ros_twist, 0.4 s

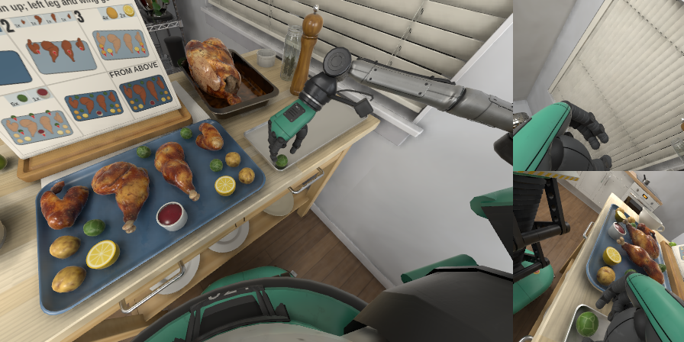R 398 -176 47, 0 0 -100, -27 96 0, 27, tips 15 18 124, 15 76 125, 7 43 74, -10 41 66, -22 39 60. L 522 141 381, 60 -62 -51, -37 34 -86, 14, tips 15 -32 124, 24 -62 125, 6 -61 125, -10 -40 66, -21 -39 60. Base. Head -14 49. Camera 116 -19 412, 55 -16 -82, -25 -97 2

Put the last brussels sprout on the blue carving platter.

right_twist: {linear: {x: -0.001, y: 0.001, z: -0.037}, angular: {x: 0.00, y: 0.00, z: 0.00}}
right_gripper: {position: 0.016}
right_thumb: {thumb_x: 0.000, thumb_y: 0.010, thumb_z: 0.000}
right_index: {index_x: 0.000, index_y: -0.015, index_z: 0.000}
right_middle: {middle_x: 0.000, middle_y: 0.000, middle_z: 0.000}
right_ring: {ring_x: 0.000, ring_y: 0.000, ring_z: 0.000}
right_little: {little_x: 0.000, little_y: 0.000, little_z: 0.000}
left_twist: {linear: {x: 0.000, y: 0.000, z: 0.000}, angular: {x: 0.00, y: 0.00, z: 0.00}}
left_gripper: {position: 0.014}
left_thumb: {thumb_x: 0.000, thumb_y: 0.000, thumb_z: 0.000}
left_index: {index_x: 0.000, index_y: 0.000, index_z: 0.000}
left_middle: {middle_x: 0.000, middle_y: 0.000, middle_z: 0.000}
left_ring: {ring_x: 0.000, ring_y: 0.000, ring_z: 0.000}
left_little: {little_x: 0.000, little_y: 0.000, little_z: 0.000}
cmd_vel: {linear: {x: 0.000, y: 0.000}, angular: {z: 0.000}}
head: {pan: 0.00, tilt: 0.00}
